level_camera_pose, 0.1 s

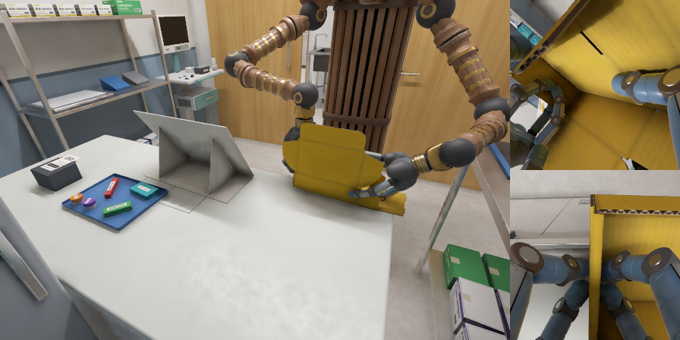R 154 507 825, 0 100 0, 29 0 -96, 12, tips 0 -18 173, 14 1 170, 1 14 171, -17 -2 172. L 330 502 720, -75 57 35, 51 82 -24, 114, tips 0 37 179, 90 -2 178, 0 -97 179, -66 -5 180. Base. Camera 549, -2 52 86, 100 4 0
R539627456500600500529500404012t500500500i500500500m500500500r500500500 L583625430425557535551582476114t500500500i500500500m500500500r500500500 B500500500

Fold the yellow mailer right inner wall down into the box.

R538627456500600500529500404001t500503499i492496495m498498499r509505495 L583628430423553536548585478133t500518503i486497501r514499497
